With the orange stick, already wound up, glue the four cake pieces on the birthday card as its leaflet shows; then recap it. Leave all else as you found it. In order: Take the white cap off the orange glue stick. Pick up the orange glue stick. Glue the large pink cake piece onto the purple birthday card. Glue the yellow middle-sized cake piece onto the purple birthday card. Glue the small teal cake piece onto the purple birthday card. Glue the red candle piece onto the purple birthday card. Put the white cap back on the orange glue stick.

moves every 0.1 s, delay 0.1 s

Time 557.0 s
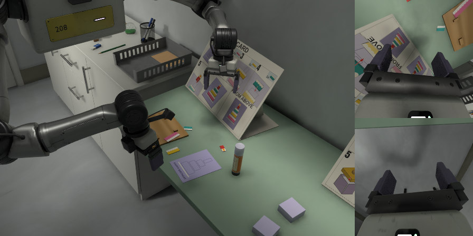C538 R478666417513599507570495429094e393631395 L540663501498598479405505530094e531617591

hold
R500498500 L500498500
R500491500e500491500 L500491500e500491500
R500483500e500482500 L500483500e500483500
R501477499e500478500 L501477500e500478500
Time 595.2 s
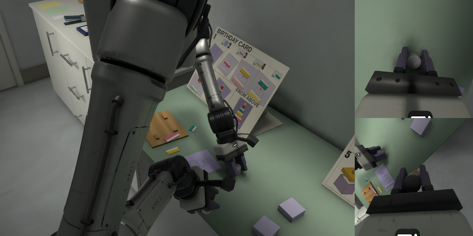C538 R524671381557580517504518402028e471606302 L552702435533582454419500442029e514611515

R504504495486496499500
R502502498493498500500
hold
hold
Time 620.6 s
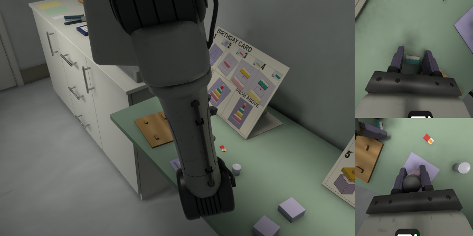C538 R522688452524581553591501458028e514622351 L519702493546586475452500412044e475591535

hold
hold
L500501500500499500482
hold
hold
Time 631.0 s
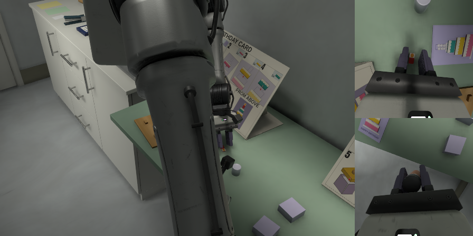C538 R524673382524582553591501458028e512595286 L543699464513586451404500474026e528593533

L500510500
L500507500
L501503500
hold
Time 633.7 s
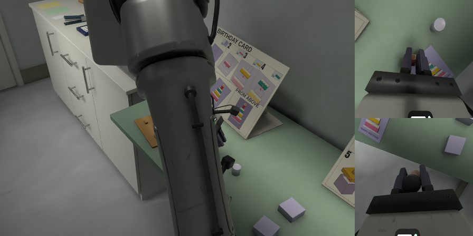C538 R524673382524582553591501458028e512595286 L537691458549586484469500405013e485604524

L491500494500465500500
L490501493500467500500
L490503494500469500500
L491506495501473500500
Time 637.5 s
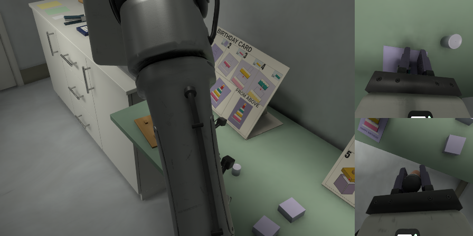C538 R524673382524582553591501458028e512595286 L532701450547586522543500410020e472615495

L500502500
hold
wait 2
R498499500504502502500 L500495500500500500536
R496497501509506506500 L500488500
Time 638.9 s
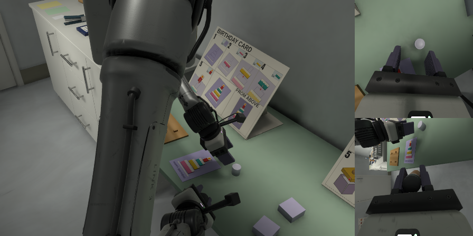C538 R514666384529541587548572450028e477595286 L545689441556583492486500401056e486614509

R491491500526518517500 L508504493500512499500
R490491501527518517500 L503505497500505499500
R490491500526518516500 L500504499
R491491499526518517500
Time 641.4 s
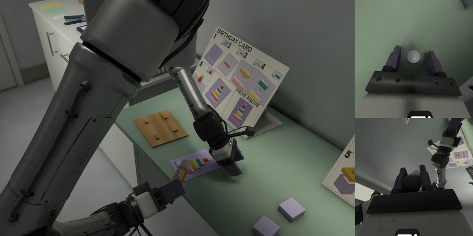C538 R502656382586492551475579556028e446597308 L551698437556582486475500403056e493616505

L504508499
L502504499
hold
hold
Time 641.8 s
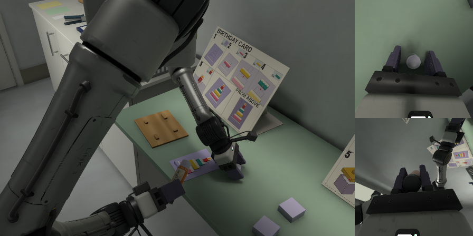C538 R502656382586492551475579556028e446597308 L553702437556582486475500403056e494617502

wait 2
L500500501500500501460
L500500500500500501460
L500499500500500500460
hold
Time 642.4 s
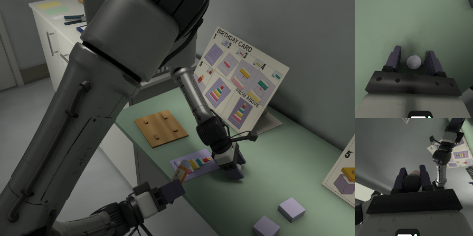C538 R502656382586492551475579556028e446597308 L553702437555582486475500403056e495617502

hold
hold
hold
L500501500500500500460
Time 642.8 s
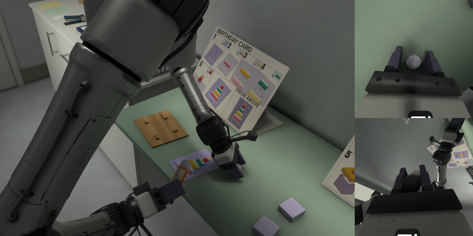C538 R502656382586492551475579556028e446597308 L553702437555582486475500403047e495617502

L500500500500500500460
L500500500500500500467
L500500500
hold
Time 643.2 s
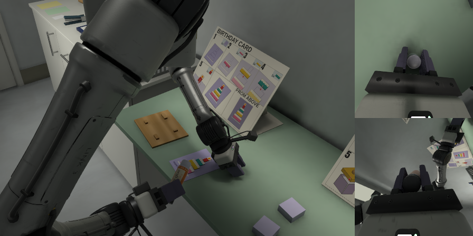C538 R502656382586492551475579556028e446597308 L553702437555582486475500403029e495617502

R501499501 L500499500
R504497507 L500493500
R508494515 L499484500499501500500
R514489525 L496471497496502502500
R518486531 L492460494492503505500
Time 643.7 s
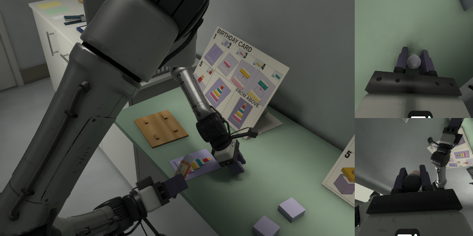C538 R505654386586492551474579556028e445598310 L552697437555582484474499403029e495616505

R516488528 L484453488484506510500
R511491520 L476449482476508514500
R506494512e502504504 L471447477472510517500e517476538
R502497505 L469445476470511518500e523475535
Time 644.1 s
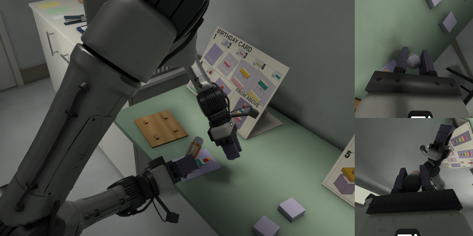C538 R511649397586492551475579556028e445601316 L544675431538582457468468411029e498609519

R501499501 L469443476469511519500e530475531
L469443477469511519500
L471446478471511517500
L473451480474510516500
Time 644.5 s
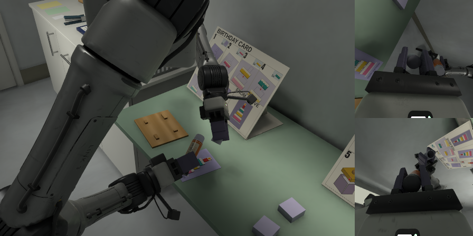C538 R512649398586492551475579556028e445602316 L530651420508560421471425440029e509599532

L480466484481507512500
L487483487489504507500
L491494490494502503500
L496500494
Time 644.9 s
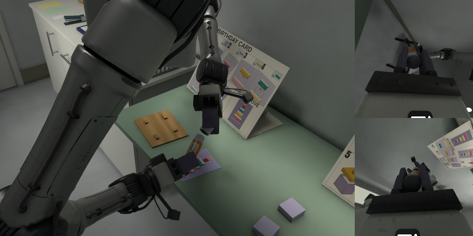C538 R512649398586492551475579556028e445602316 L522638414493540408479410462029e523594534

L499501498
hold
hold
R501499502 L499501498
R502498503 L499502497
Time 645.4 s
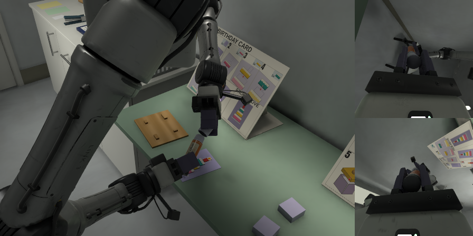C538 R512649398586492551474579556028e445602316 L522639412493539408479409463029e523595532

L499501497
R501499501 L499501498
L498500500
L497500501500499500500
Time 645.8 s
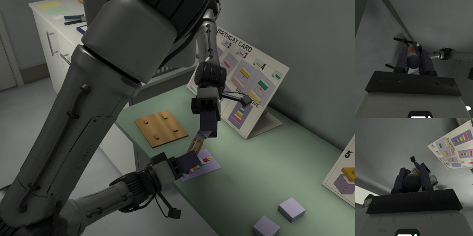C538 R512648399586492551474579556028e445602317 L521639412493539408479409463029e522596532

R501500502 L497500501499496499500
L497500501498492497500
R501499501 L497500500498490496500
R501499502 L497500500497490497500
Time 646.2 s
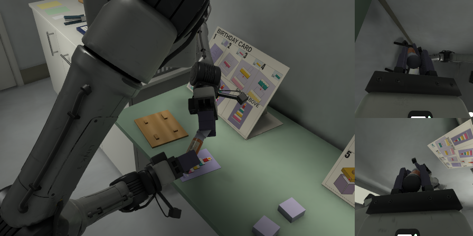C538 R512648399585491551474579556028e445602317 L521639412502538407479410463029e514598533

R503499502 L499500498497492498500
R502499502 L500500498499494498500
hold
R500500501
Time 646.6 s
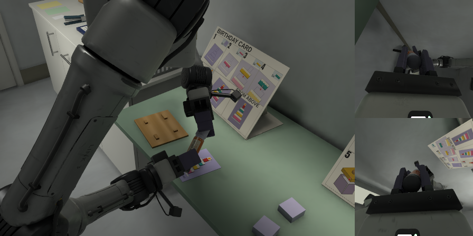C538 R512648399586491551475579557028e445602317 L520639412513535407479410463029e498600531

hold
L501500500499500500500
hold
hold
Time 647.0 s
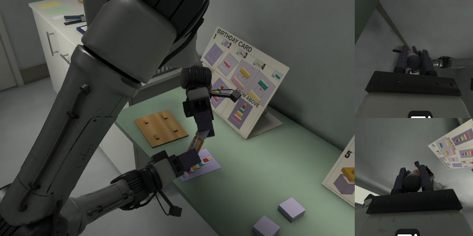C538 R513648400586491550475578557028e445602318 L520639412513535407479409463029e499600531

R501500502 L499500498
R501499503 L498501496
R502498504 L498501495
R502498505 L498502495
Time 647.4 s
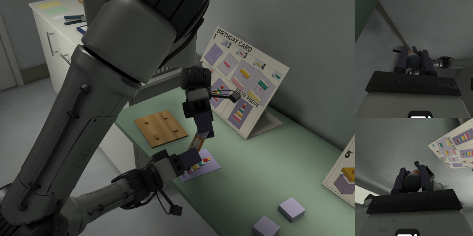C538 R513647400586491550475578557028e445602318 L520640411513535407479409463029e498600531

R503498506 L497502495
R503497507 L497502494
L497502493
L497501493
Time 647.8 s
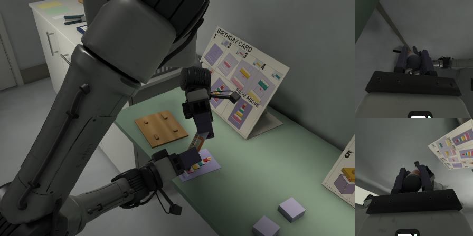C538 R513647400586492550475578557028e445602318 L520640411513535407479409463029e498600531

R502498504 L498500496
R501500501 L499499498
R501501500 L500499499
R500501499 L501498500
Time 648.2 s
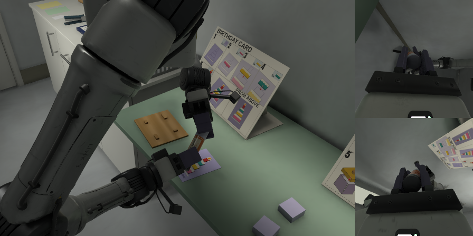C538 R513647401586491550475578557028e445602318 L520640411513535407479410463029e498601531

R500501499
hold
hold
R499502499499500500522
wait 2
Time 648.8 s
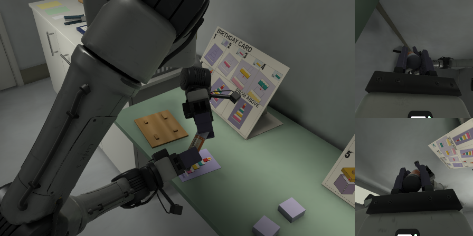C538 R513647400586491550475578557028e445602318 L520640411513535407479410463029e498601531

hold
hold
hold
hold
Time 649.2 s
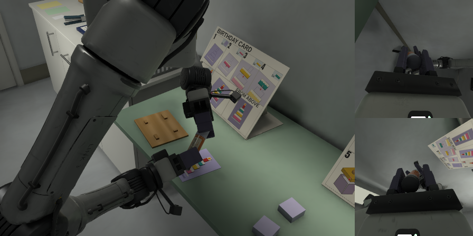C538 R513647400586491550475579557045e445602318 L520639411513535407479409463029e498600531

hold
R499501498 L501500502
R497503494 L502499504
R493506487 L503497506
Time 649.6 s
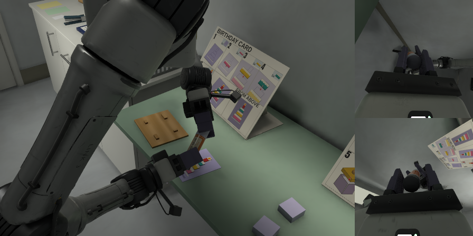C538 R512648400586491550475579556050e445602318 L520639412513535407479409463029e498600531

R489509479 L505495509
R485510474 L508495512501500499500
R484508471 L511499514504500497500
R485506474 L514508515510501494500
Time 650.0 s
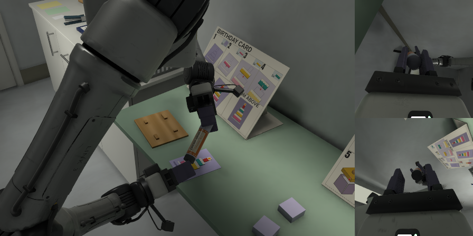C538 R507652390586492550475579556050e445600313 L523638416513536408478410462029e501597535

R489503481 L520519516517501490500e495499500
R494501489 L525528517523501486500
L526533517526502484500
L529534518527502483500
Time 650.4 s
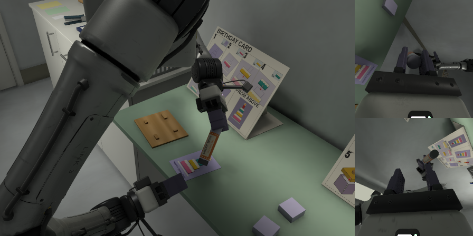C538 R503653383586491550475579556050e444596308 L532647423520558421463429440029e500596535

L530534519528502482500
R500500500 L529534519528502482500
L528533518527502483500
L525532515524501486500
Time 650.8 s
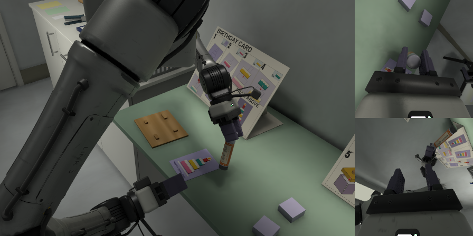C538 R503653383586491550475579556050e444596308 L545662432536578448447472420029e500602529

L519531512518501489500e496515480
L511528507511501493500
L504523503505500497500
L501516501502500499500
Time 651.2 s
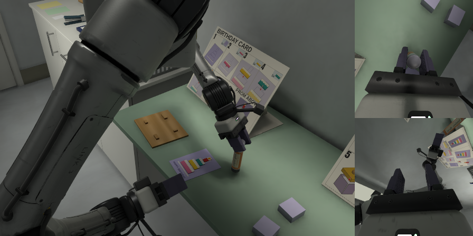C538 R503653383586491550475579556050e444596308 L552676436547582467443499418029e499608520

L500509500
L500504500
hold
hold
L500501500500500500527
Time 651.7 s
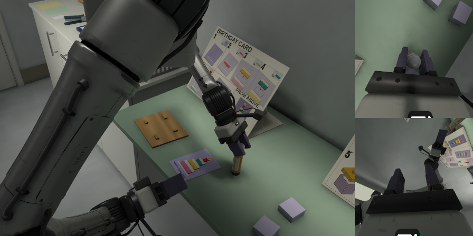C538 R503653383586491550475579556050e444596308 L552679436547582468443500418029e499609519

hold
hold
hold
hold
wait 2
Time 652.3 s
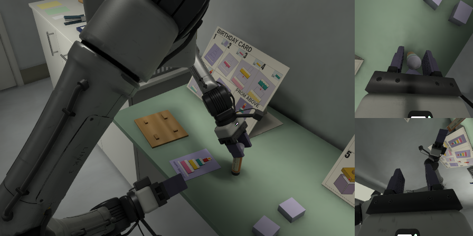C538 R503653383586491550475579556050e444596308 L552679436547582468443500418048e499609519

hold
L498497501
L496491503
L492482506
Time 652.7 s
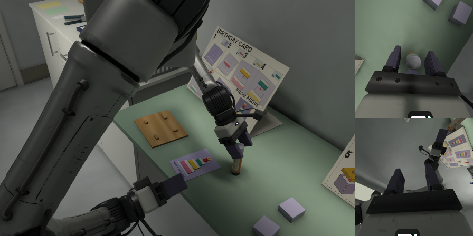C538 R503653383586491550475579556050e444596308 L552678436547582467443500418056e499609520

L487472509
L484465511
L484463512
L486469510
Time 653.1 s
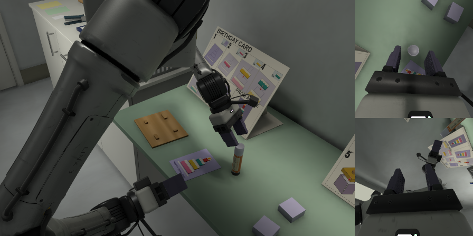C538 R503653383586491550475579556050e444596308 L546665441547582467443500418056e495602529

L490479506
L494488503
L498495501
hold
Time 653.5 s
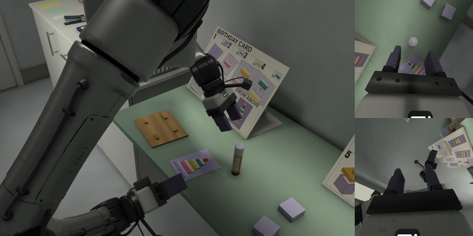C538 R503653383586491550475579556050e444596308 L542657443547582467443500418056e494598533

hold
hold
hold
hold
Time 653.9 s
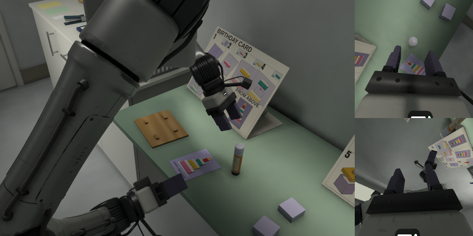C538 R503653383586491550475579556050e444596308 L542656443547582467443500418056e494598533

hold
hold
hold
hold
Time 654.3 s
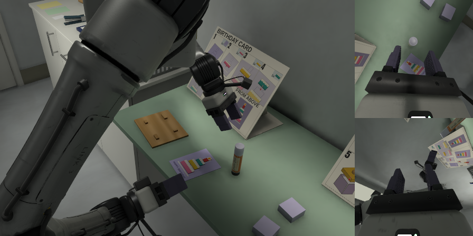C538 R503653383586491550475579556050e444596308 L542657443547582467443500418056e494598533

done
